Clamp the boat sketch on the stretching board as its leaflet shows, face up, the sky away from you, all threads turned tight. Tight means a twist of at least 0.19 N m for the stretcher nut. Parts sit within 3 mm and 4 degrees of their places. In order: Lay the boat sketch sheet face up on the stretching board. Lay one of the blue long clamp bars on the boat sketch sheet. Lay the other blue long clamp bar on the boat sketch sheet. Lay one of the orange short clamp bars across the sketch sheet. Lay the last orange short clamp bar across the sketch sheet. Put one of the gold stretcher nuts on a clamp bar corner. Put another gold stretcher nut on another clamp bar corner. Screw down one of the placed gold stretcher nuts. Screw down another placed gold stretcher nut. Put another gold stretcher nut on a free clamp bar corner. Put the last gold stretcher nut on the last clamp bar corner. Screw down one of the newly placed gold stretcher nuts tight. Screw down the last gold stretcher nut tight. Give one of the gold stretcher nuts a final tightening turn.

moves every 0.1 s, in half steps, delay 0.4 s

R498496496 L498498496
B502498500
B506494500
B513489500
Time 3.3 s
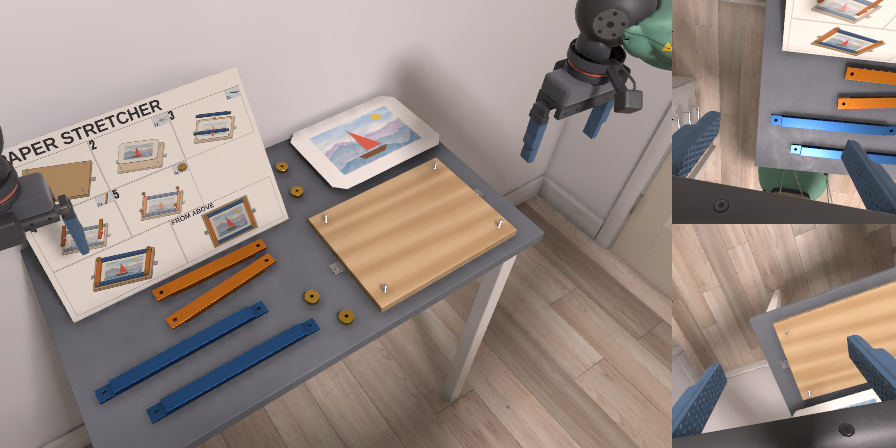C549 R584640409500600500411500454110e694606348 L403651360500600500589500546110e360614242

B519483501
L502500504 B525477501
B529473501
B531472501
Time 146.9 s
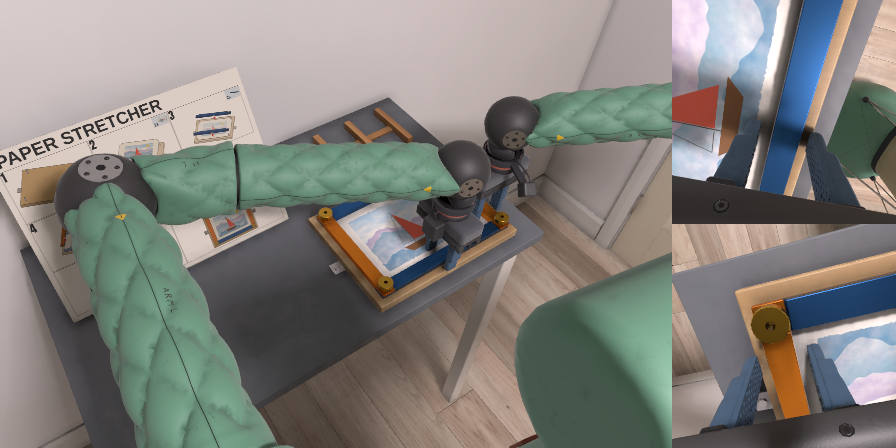C549 R574704433500600500417500444042e695623410 L549703404500600499556499417042e431627366

R521484462500488500500 L492468493500494500500
R521494462500466500500 L485468487500454500500
R517498471500442500497e510500488 L476472483500412500500
R507500483500424500500e503500496 L462480472500390500500
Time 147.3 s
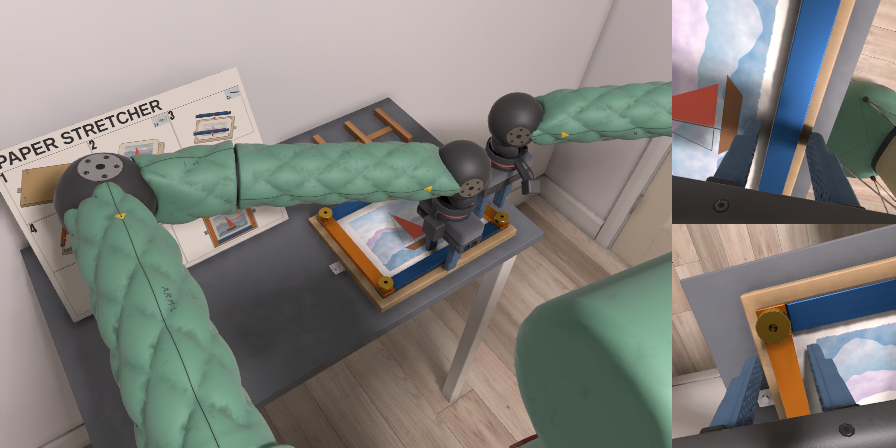C549 R575700430500600500417500444042e697622408 L548702404500600500556500417042e430626365

R501500493500420500500e495500503 L448486463500388500500
R500500496499444498500 L441490458500388500500
L440494456500386500500
R501496497500496500500 L447496462500390500500e457500463
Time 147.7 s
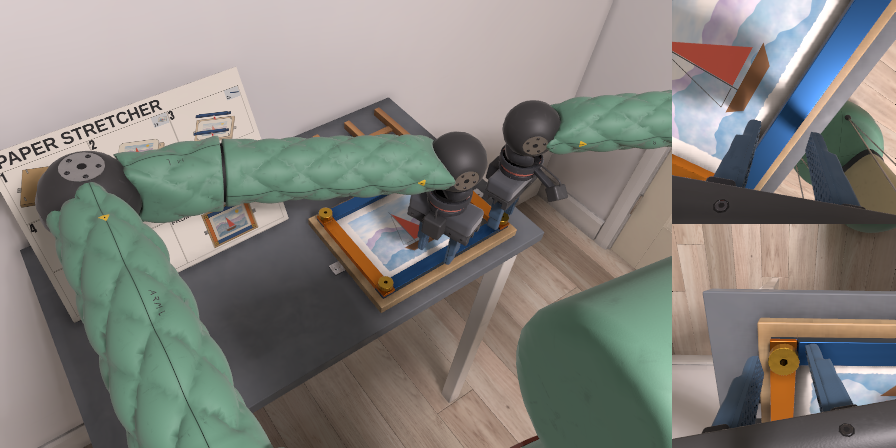C549 R579700424500600500445500417039e701623405 L544696400500600500590500457042e425624361

L452496466498388501500e457498463
L461498470498386501500
R499498498 L470498477500388500500
L479496484500390500500
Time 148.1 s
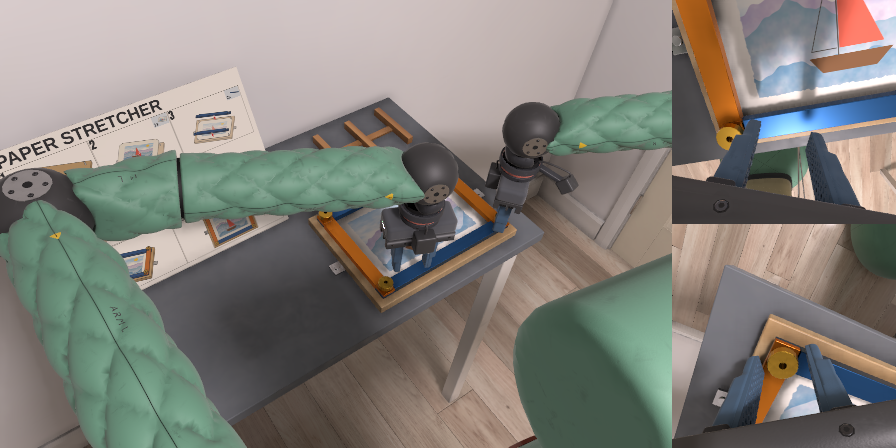C549 R579700424500600500467500406039e701622405 L533695393500600500596500528042e416623355

L485500487500388500500
L491500491500388500500e493506495
L495500494500386500500e496504497
L498500496500388500500e504506503
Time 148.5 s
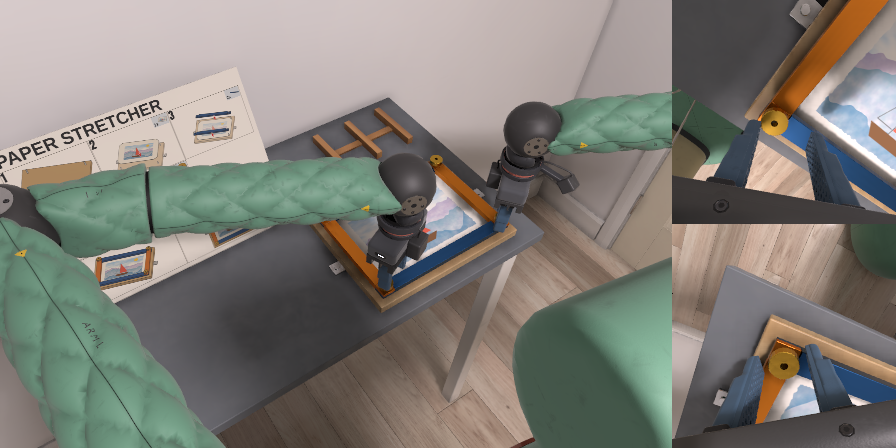C549 R579700424500600500467500405039e702623404 L525695388500600500543500590042e408623348

L498502496500388500500
L499498498500390500500
L498504496500388500500
L499504498500388500500e507512505
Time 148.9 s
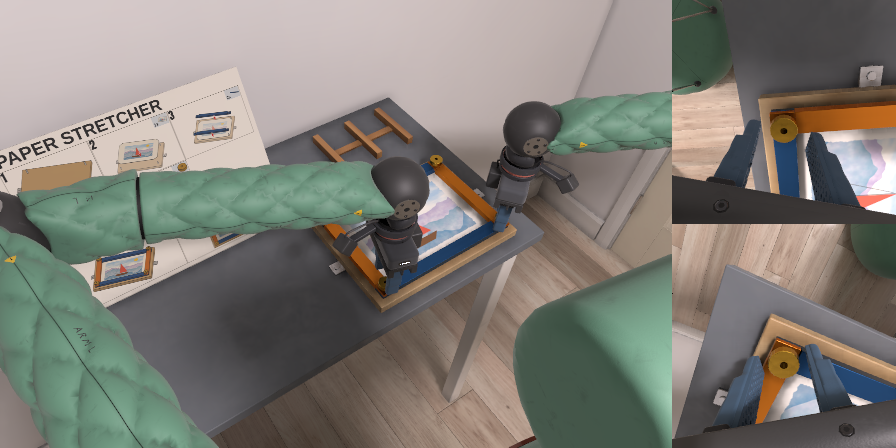C549 R579700424500600500467500406039e701622405 L523696387500600500462500592042e405623345

Re494502505 L501506497500388500500
L501506497500388500500
L500508496500388500500e504520503
L499504498500388500500e504510504
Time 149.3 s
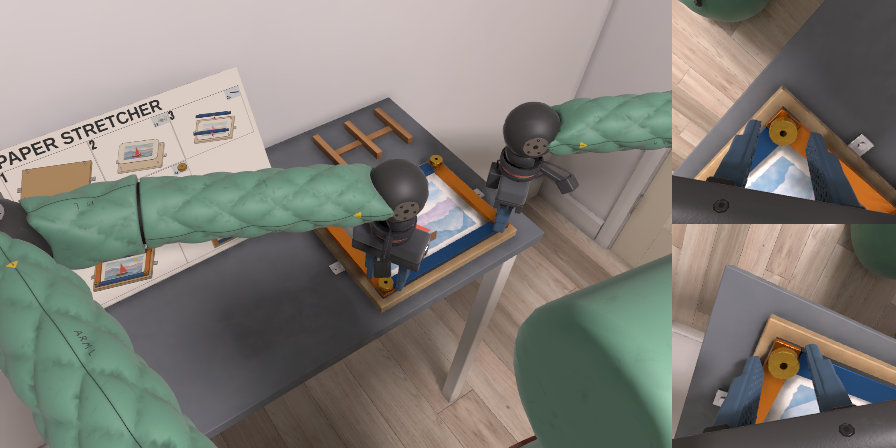C549 R579700424500600500467500406039e701622405 L523697387500600500406500535042e405626345

L499506498500388500500
L499504498500386500500
L499502498500390500500e504514503
L499500498500390500500
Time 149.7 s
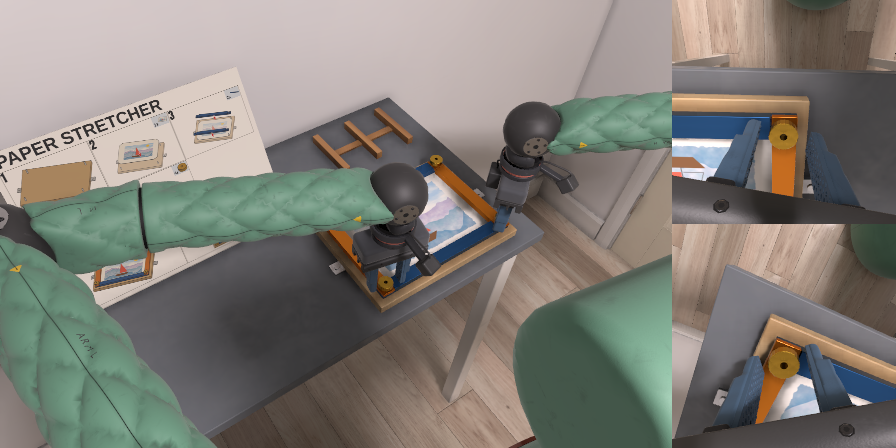C549 R579700424500600500467500406039e701623405 L523699387500600500416500446042e405628345

L501498497500420500500
L500500496500464500500
hold
hold
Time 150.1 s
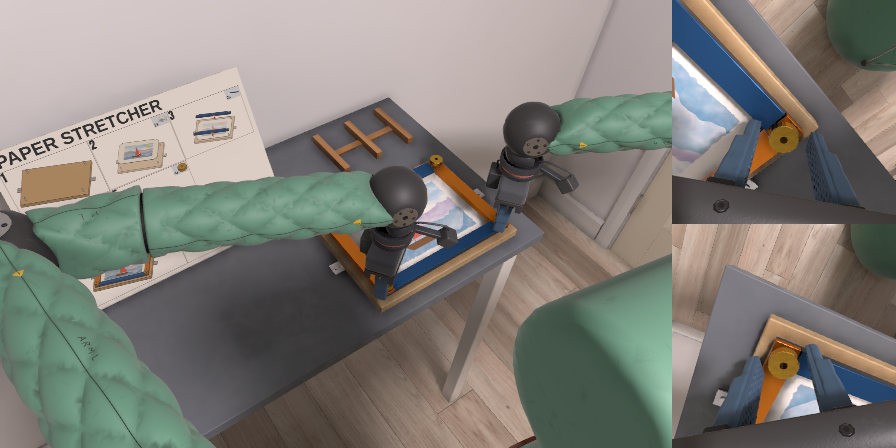C549 R579700424500600500467500406039e701622405 L523700387500600500474500403042e405631345

L499496498500500500497
R498496496500500500461 L499496498501500502460
L501496497501502502461
L501496497
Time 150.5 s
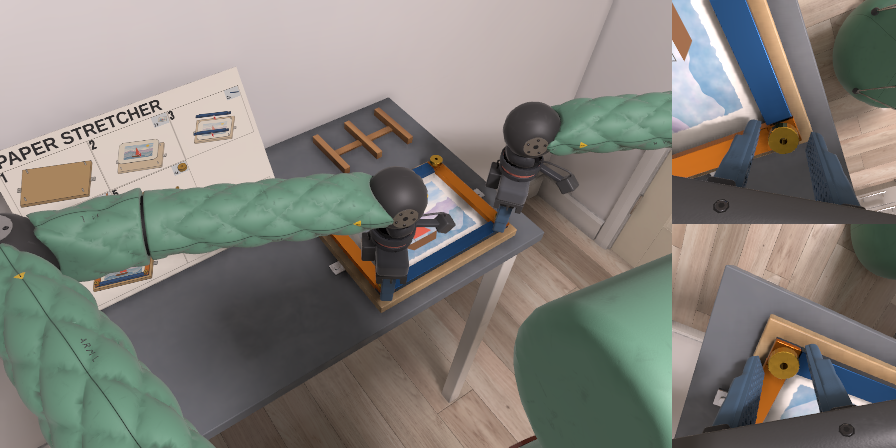C549 R579700424500600500467500406039e701622405 L523700387500600500500500400042e405632345

hold
hold
hold
R501496497500546500500 L501496497500544500500
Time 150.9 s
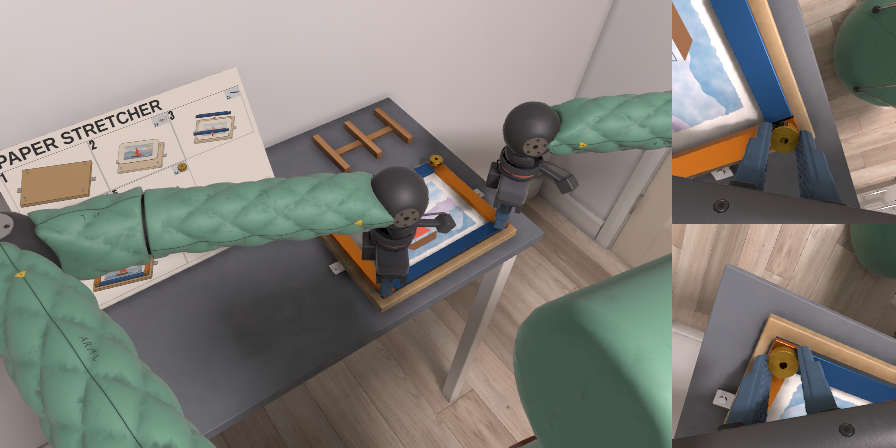C549 R579700424500600500467500406024e701622405 L523700387499600500499500400023e405632345

R501496497500590500500 L501496497500590500500
R500496496502606499500e494504505 L501496497500608500500e505494502
R500496496502610499500 L501496497500610500500
R498496496500610500500e495498507 L501496497500608500500e503490505
R498496496500610500500 L500496496498608501500
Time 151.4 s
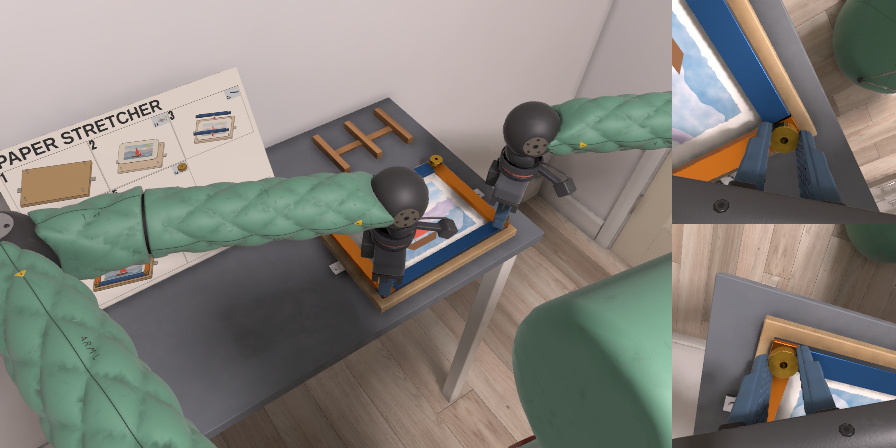C549 R579700424500600500439500421024e702623404 L523700387499600500468500405023e405631346

R498496496500610500500 L500496496498610501500
R498496496501608502500e493502504 L500496496498610501500
R498496496501608502500 L500496496498610501500e502492504
R498496496501610502500 L500496496498612501500
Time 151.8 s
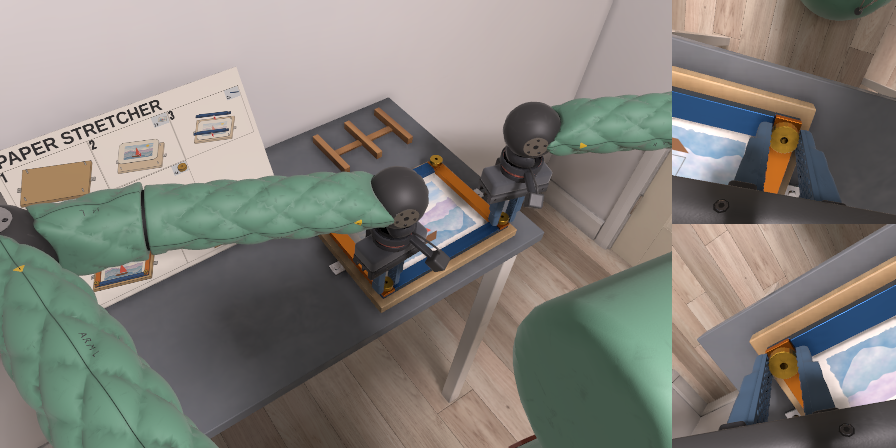C549 R579700424501600500400501491023e701623405 L523700387500600500409500459023e406628346

R498496496501610502500 L500496496498610501500
R496496497500610500500 L500496496500610500500e501494502
R496496497500610500500 L498496496500612500500
R496496497501608502500e496502504 L498496496498608501500
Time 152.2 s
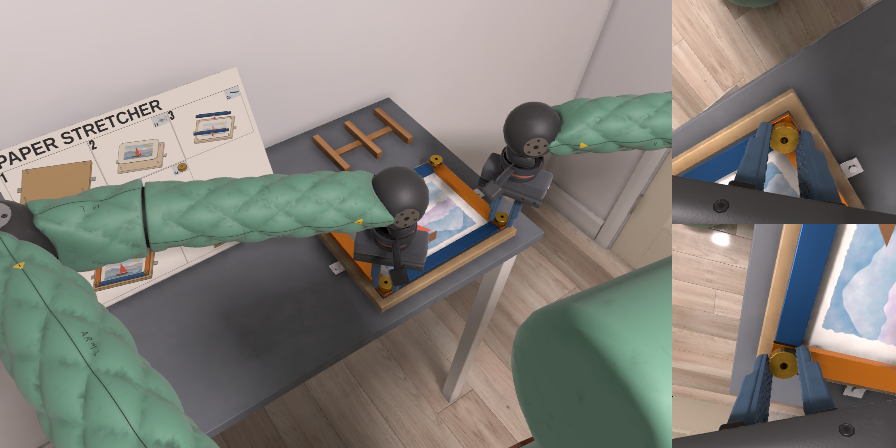C549 R579700424500600500425500566023e702623405 L523700387500600500408499539023e406626346

R496496497501608502500 L498496496498608501500
R496496497501610502500 L498496496498610501500
R496496497503610501500e496502504 L498496496500610500500
R496496497502610499500 L498496496498612501500
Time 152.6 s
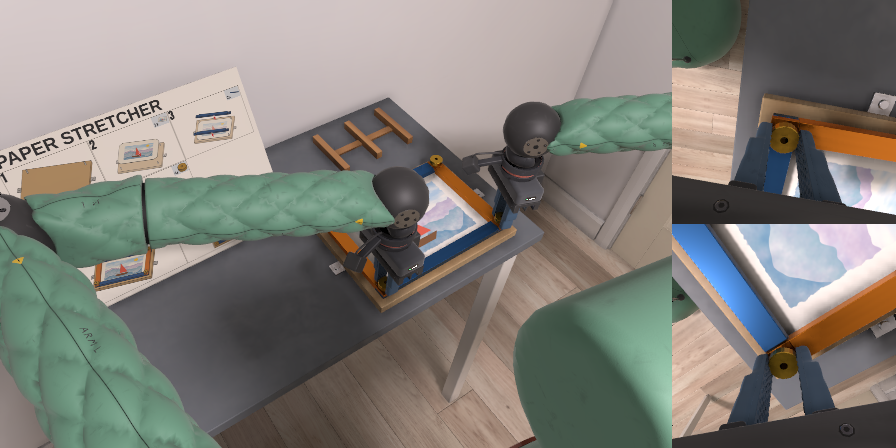C549 R579700424501600500486500599023e702624405 L523700387500600500456499590023e406625346

R496496497500608500500 L498496496498610501500e502492504
R497496499503610501500 L499494498498610501500
R497496499503610501500e497498504 L499494498498608501500
R497496499501612502500 L499494498498612501500
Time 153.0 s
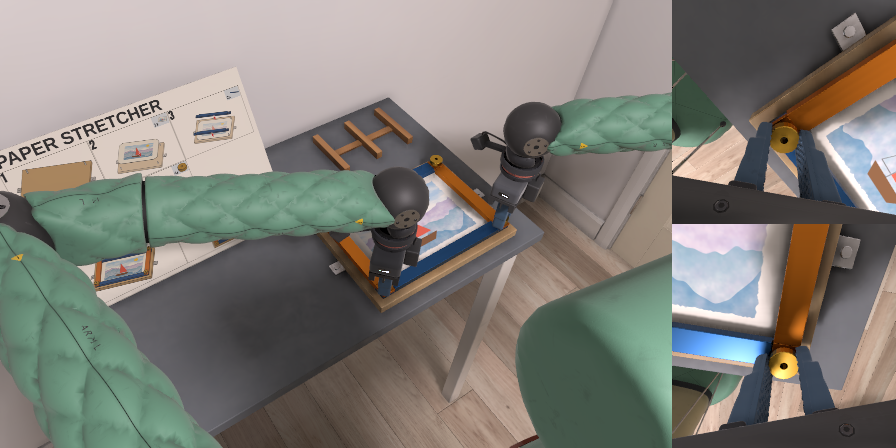C549 R579700424501600500570500572023e702624405 L523700387500600500544500590023e406624346

R497496499500610500500 L499494498500612500500e504496503
R497496499500608500500 L499494498500610500500
R497496499502608499500e496498506 L499494498500608500500
R497496499502610499500 L499494498500610500500
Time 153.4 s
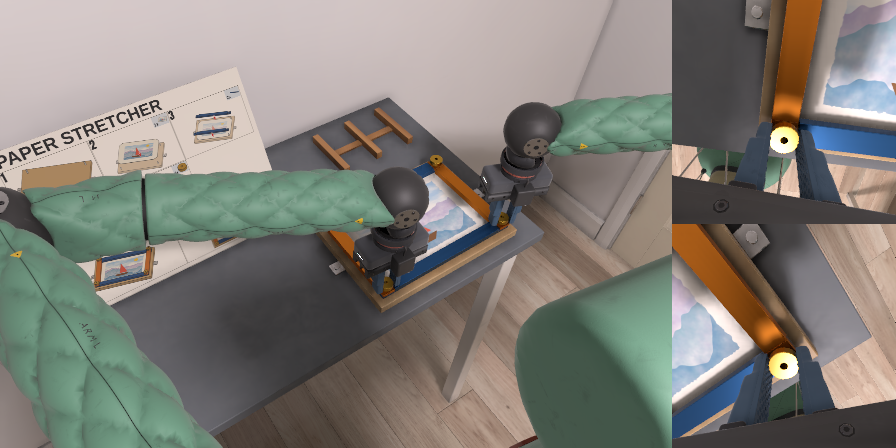C549 R579700424500600500600500498023e702624404 L523700387500600500596500529023e406622346

R497496499502610499511 L499494498500610500511e507494505
R499496498500576500500 L499494498500576500500
R499496498500532500500 L501494497500534500500
hold
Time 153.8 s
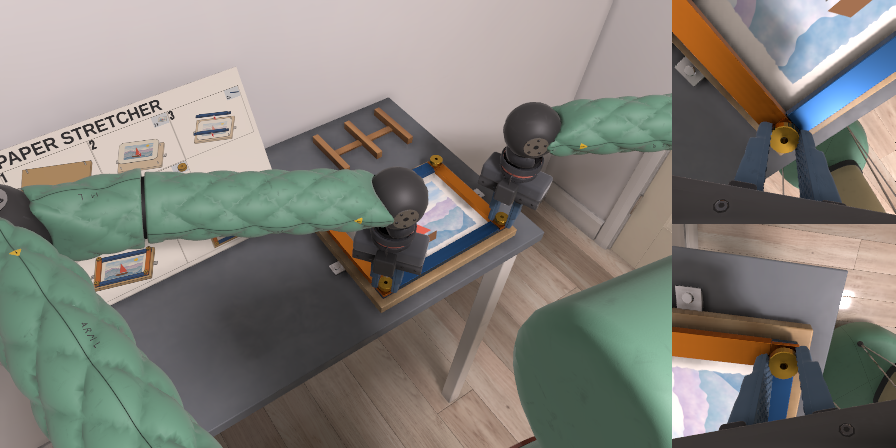C549 R579700424500600500574500433023e702625404 L523700387500600500591500459023e406621346

L499498498500498500500
R499496498500468500500 L499498498500468500500
R498496496500424500500 L499498498500426500500
R498496496500396500500e497498504 L499498498500400500500e504508504
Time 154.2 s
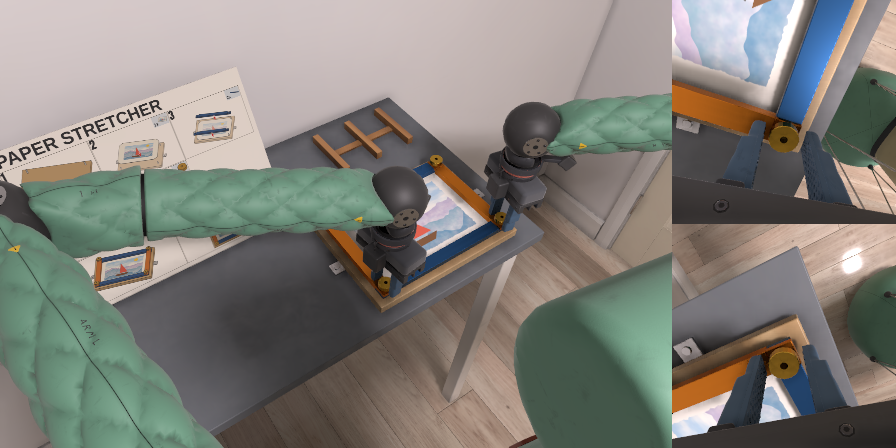C549 R579700424500600500538500407034e702625405 L523700387500600500564500423034e407620346

R499496498500390500500 L498498496500392500500
R499496498500390500500 L500496496500392500500
R501498497500388500500e497498504 L501496497500392500500
R499496498501388502500 L499498498500394500500
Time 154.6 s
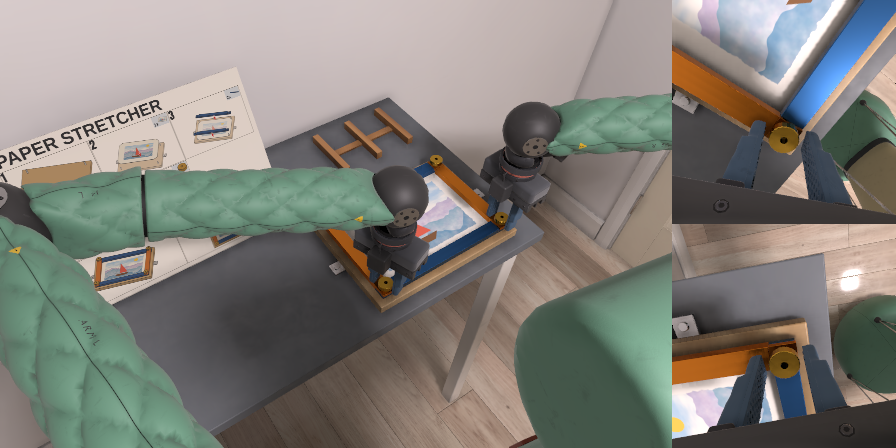C549 R579700424500600500575500434034e702625405 L523700387500600500591500459034e407620346

R499496498500392500500 L498498496500394500500e504508503
R498498496500390500500 L498498496500392500500
R498496496500390500500e492498506 L499498498503394501500
R501498497500390500500 L501498497501394502500
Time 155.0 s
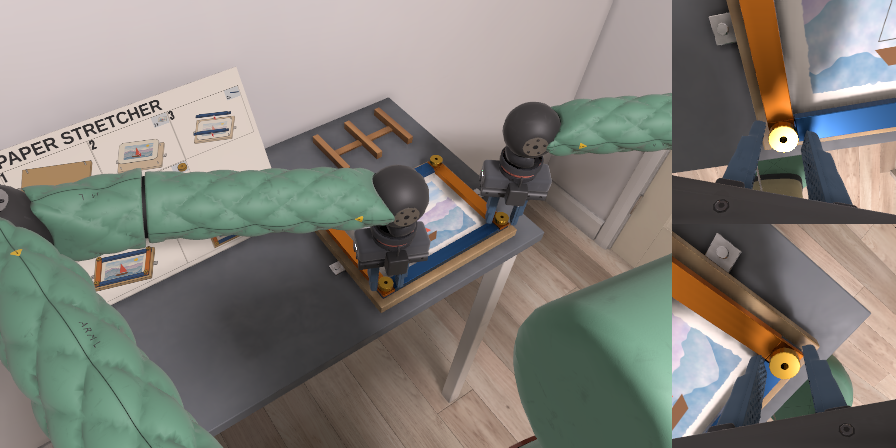C549 R579700424500600500599500510034e702625404 L523700387500600500593500536034e406622346

R499496498500392500500e496498504 L501496497500394500500e502510504
R499496498500392500500 L499496498502394499500
R499496498500390500500 L499498498502392499500
R501496497500390500500e496498504 L498498496500394500500e503512501
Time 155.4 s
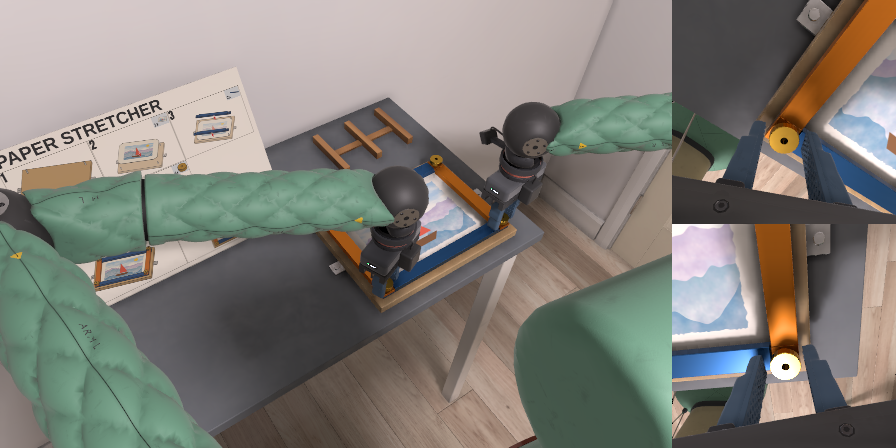C549 R579700424500600500560500580034e702624405 L523700387499600500538501592034e406623346

R499496498500390500500 L499498498500396500500
R498496496500390500500 L501498497500394500500
R500498496500390500500e496498504 L501498497500392500500e504512503
R499496498500392500500 L498498496501394502500
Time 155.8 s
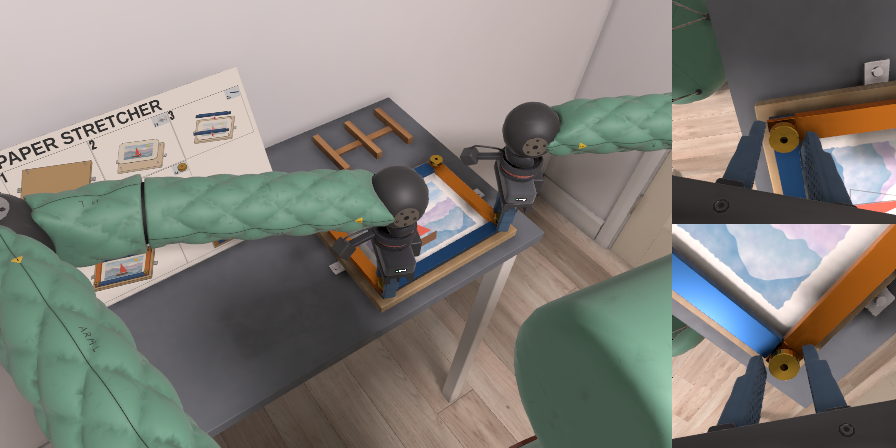C549 R579700424500600500483500599034e702624405 L523700387500600500461500592034e406625346

R499496498500388500500 L498496496501392502500
R499498498500390500500e494498505 L501498497502394499500
R499498498500392500500 L499498498502394499500
R499496498500390500500 L499496498500392500500e502510504
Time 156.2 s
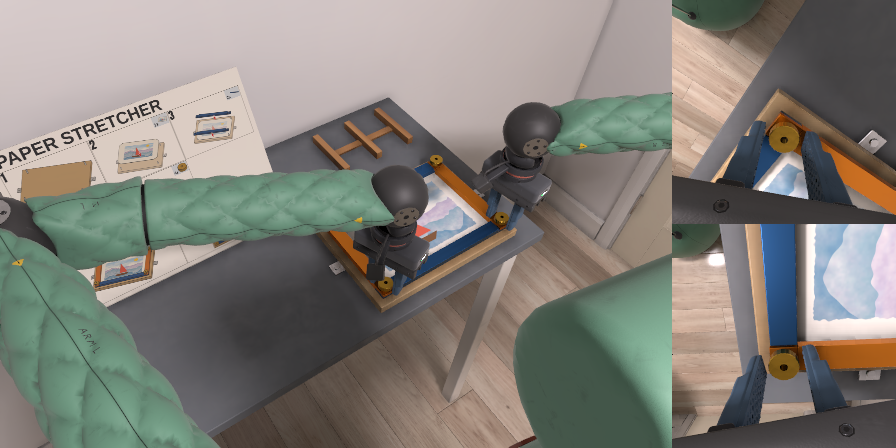C549 R579700424500600500417500555034e702623405 L523700387500600500407500537034e406626346

R500496496500390500500 L499496498500394500500
R501496497500388500500e496494504 L501498497501392502500
R501498497500390500500 L500500496500394500500
R499496498502390499500 L501498497500394500500e501514502
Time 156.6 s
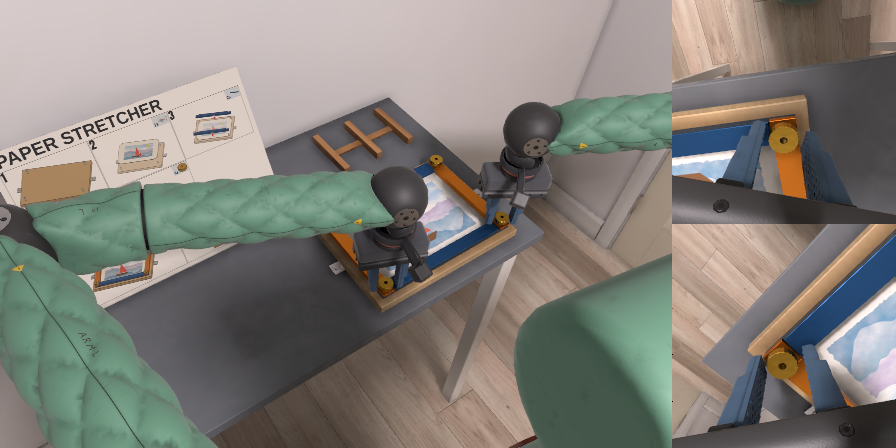C549 R579700424500600500403500477034e702623405 L523700387500600500408500460034e405629346

R498498496501410497466 L499498498500412500466
R499496498500454500500 L499496498501454502500
R499496498500486500500
hold
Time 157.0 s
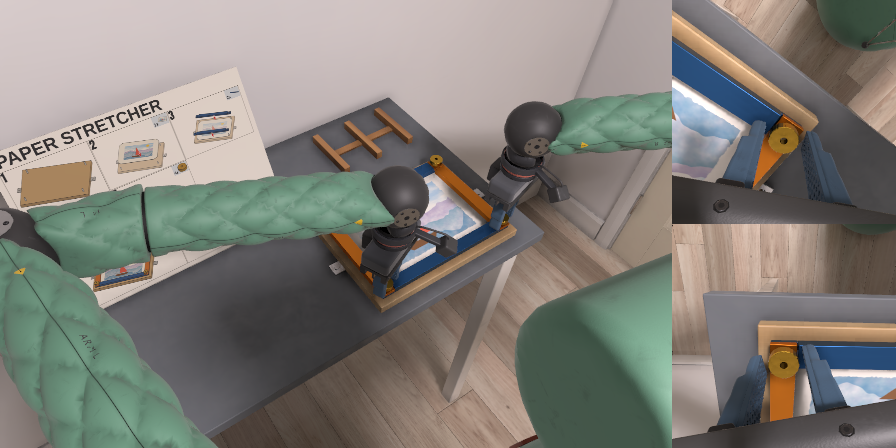C549 R579700424500600500442500419034e702623404 L523700387500600500455500410034e405630346

hold
hold
L501496497499522498500
L501496497499566498500
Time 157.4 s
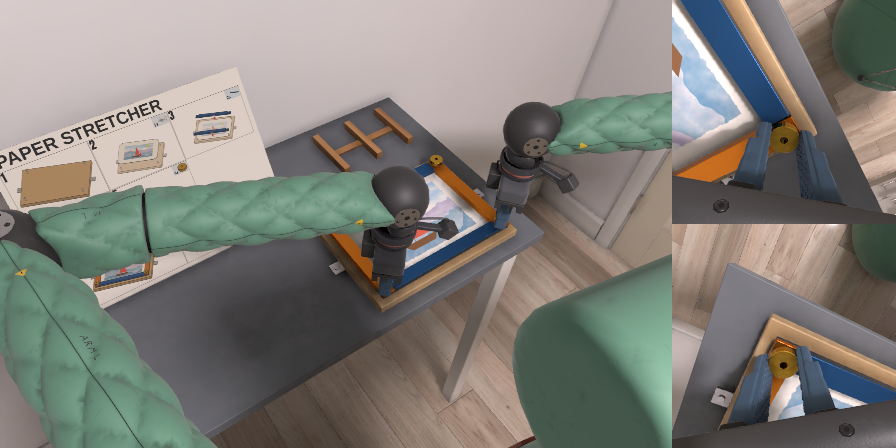C549 R579700424500600500470500405023e702623405 L523700387499600500484500401024e405631346

L501496497500600500500e504492504
L501496497500610500500
L501496497500612500500
L501496497500614500500e504494504
L501496497500614500500
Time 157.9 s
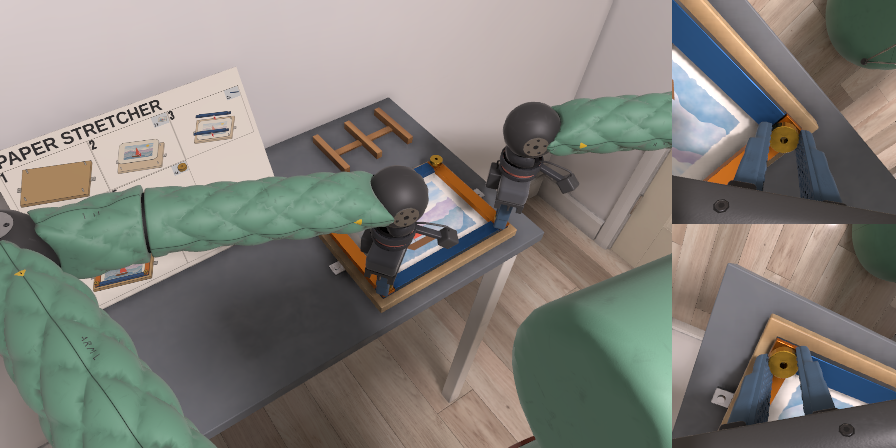C549 R579700424500600500470500405023e702623405 L523700387500600500446500416024e405630346

L501496497500612500500
L501496497500614500500e501492502
Re492502506 L500496496500610500500
L500496496500614500500
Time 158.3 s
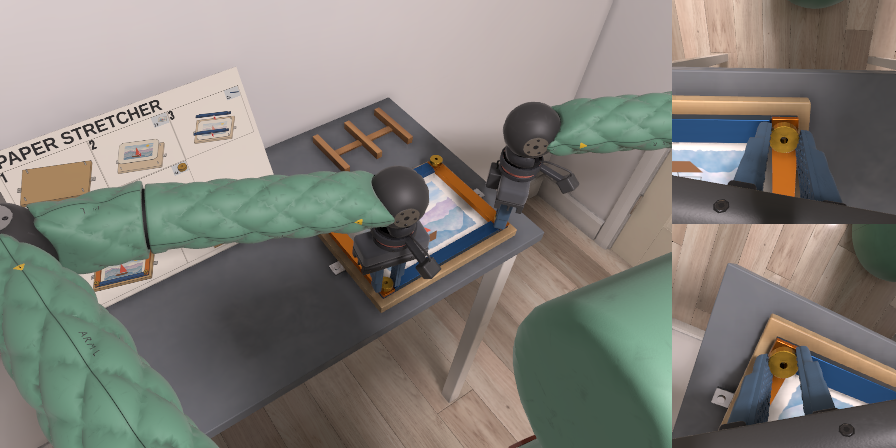C549 R579700424500600500470500405023e702623405 L523700387500600500402500483024e406628346

L498496496498614501500
L499496498498612501500
L499496498499612498500
L498496496499614498500e500494500
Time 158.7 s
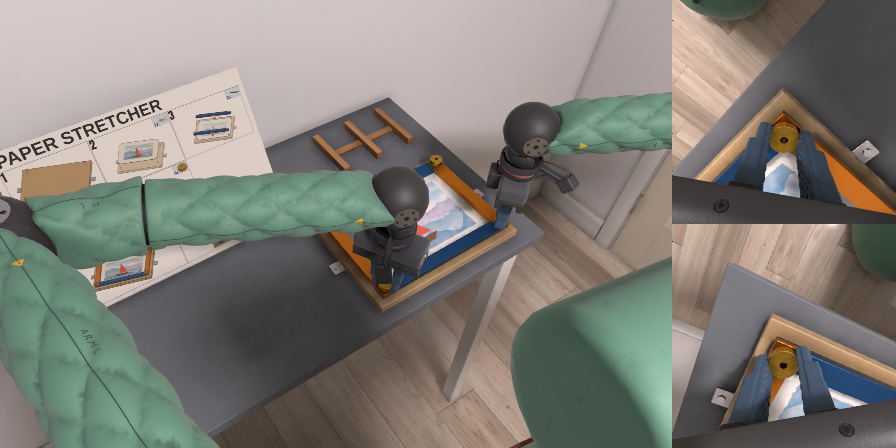C549 R579700424500600500469500405023e701623405 L523700387500600500421499562024e406625346

L498496496500614500500
L501496497500614500500
L501496497500612500500
L499496498500614500500e501496502
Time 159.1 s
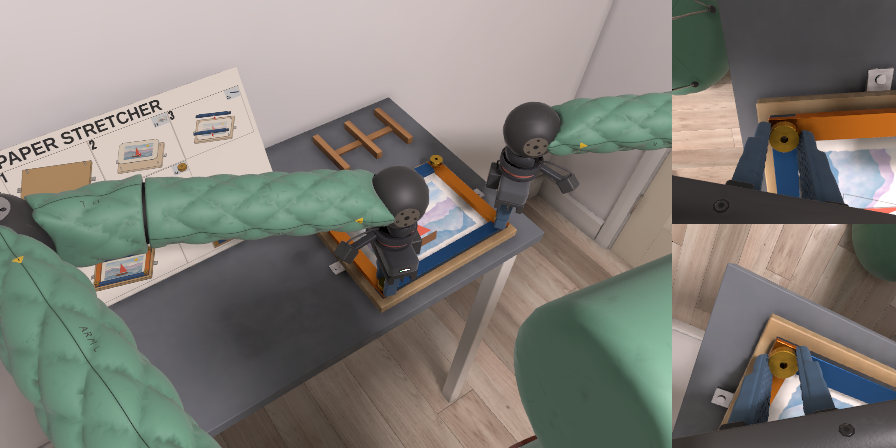C549 R579700424500600500469500405023e701623405 L523700387500600500492500600025e406624346

L499498498500612500500
L499498498500614500500
L499498498500614500500e504496503
L499498498500614500500
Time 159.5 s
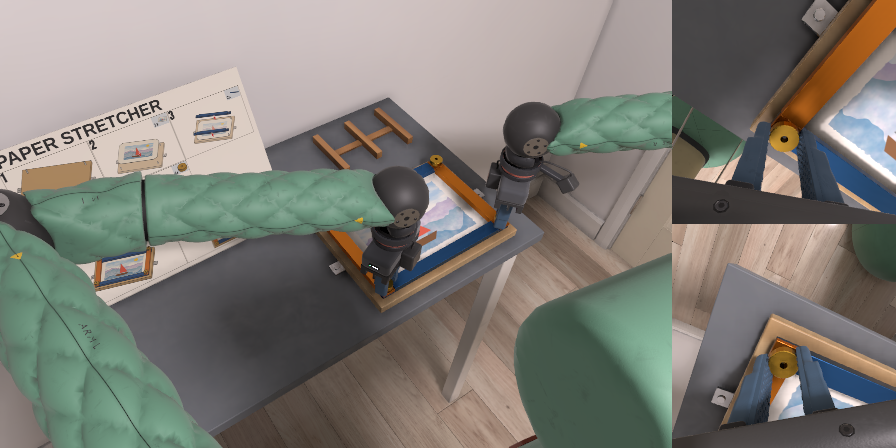C549 R579700424500600500469500405023e701623405 L523700387500600500560500580026e406623346

L500498496500612500500
L499496498500592500500
L499496498500550500500
hold
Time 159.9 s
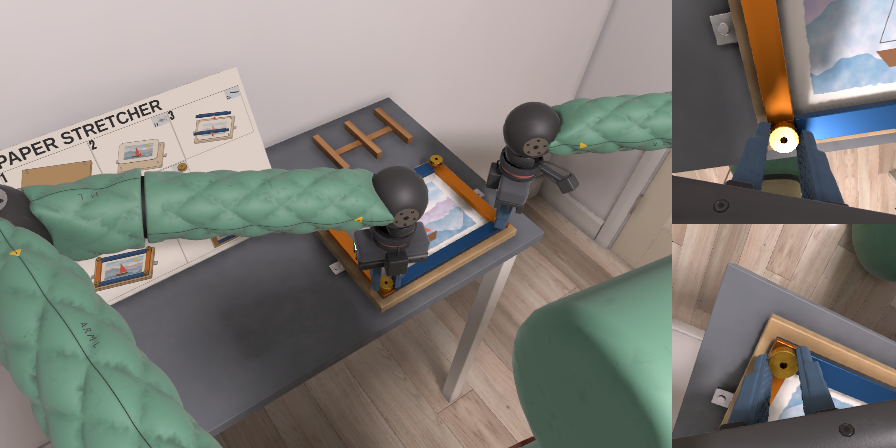C549 R579700424500600500469500405023e702623405 L523700387500600500600500498024e406621346

hold
hold
hold
hold
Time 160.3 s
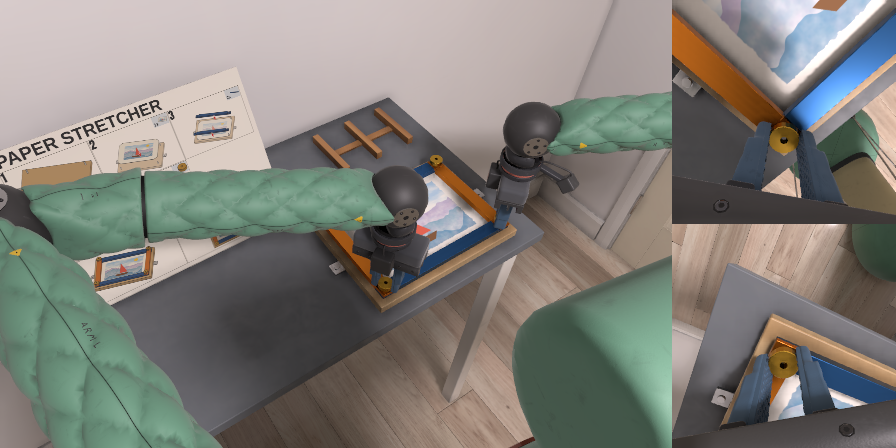C549 R579700424500600500469500405023e702623405 L523700387500600500591500458025e406621346

L500496496
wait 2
R499496498500546500500e492498506 L500496496500500500513
R499496498500590500500
R498496496500606500500e496498506
R498496496500610500500 L499496498
R498496496500610500500 L499486498
R498496496500610500500e497504504 L497474499
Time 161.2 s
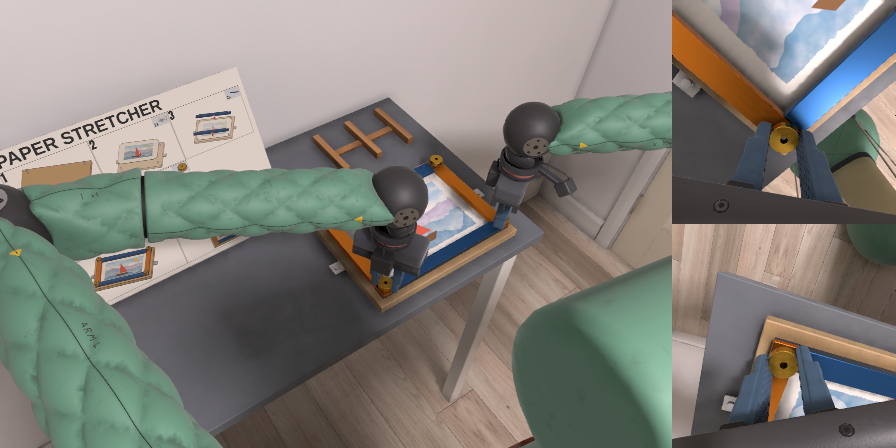C549 R579700424500600500441500419023e702623405 L523700387500600500591500458038e406621346

R498496496500610500500 L491464509500490500500
R498496496500608500500 L483470520500476500500
R497496495500608500500e494498505 L470476539500452500500e495490494
R497496495500610500500 L458484555500424500500e494492492
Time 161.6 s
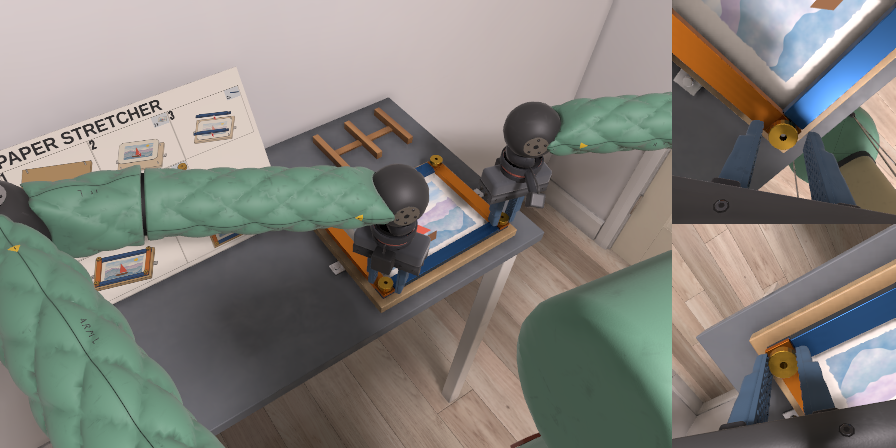C549 R579700424500600500401500489023e702623405 L523697387500600500591500458038e406619346

R496496496500610500500 L448488566500404500500e494498492
R496496496500610500500 L442490576503396501500e495502494
R496496496500610500500 L438490582503392501500e496500496
R496496497500610500500 L438490587500394500500
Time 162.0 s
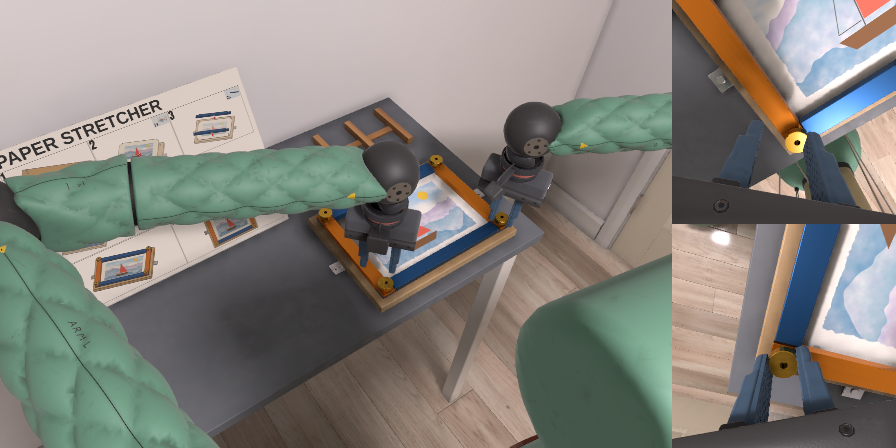C549 R579700424500600500424500565023e702623405 L517692395500600499600500492038e404616344

R496496497501610502500e496498504 L444492584500402500500
R496496497501612502500 L450500574503416501500
R496496497501608502500 L464508554503440501500
R495496498503608501500 L479520530502464499500
